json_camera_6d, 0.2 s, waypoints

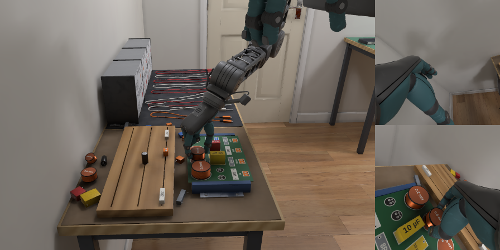R 29 76 861, 1 89 45, -85 24 -46, 23, tips 15 21 124, 15 72 125, 6 45 63, -10 43 56. L 119 -107 326, 1 89 45, 90 -21 38, 96, tips 15 12 123, 21 -106 124, 4 -106 125, -13 -107 122. Base. Camera 514, -1 -89 -45
{"right": {"position": [0.029, 0.076, 0.861], "rotation": [0.522, 0.376, -0.766, -0.853, 0.243, -0.462], "gripper": 0.023, "thumb": [0.015, 0.021, 0.124], "index": [0.015, 0.072, 0.125], "middle": [0.006, 0.045, 0.063], "ring": [-0.010, 0.043, 0.056]}, "left": {"position": [0.119, -0.107, 0.326], "rotation": [-0.432, -0.406, 0.805, 0.902, -0.205, 0.381], "gripper": 0.096, "thumb": [0.015, 0.012, 0.123], "index": [0.021, -0.106, 0.124], "middle": [0.004, -0.106, 0.125], "ring": [-0.013, -0.107, 0.122]}, "base": [0.000, 0.000, 0.000]}

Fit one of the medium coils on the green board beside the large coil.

{"right": {"position": [0.029, 0.078, 0.862], "rotation": [0.522, 0.376, -0.766, -0.853, 0.243, -0.462], "gripper": 0.008, "thumb": [0.015, 0.036, 0.121], "index": [0.017, 0.057, 0.122], "middle": [0.006, 0.045, 0.063], "ring": [-0.010, 0.043, 0.056]}, "left": {"position": [0.119, -0.107, 0.326], "rotation": [-0.432, -0.406, 0.805, 0.902, -0.205, 0.381], "gripper": 0.096, "thumb": [0.015, 0.012, 0.123], "index": [0.021, -0.106, 0.124], "middle": [0.004, -0.106, 0.125], "ring": [-0.013, -0.107, 0.122]}, "base": [0.000, 0.000, 0.000]}
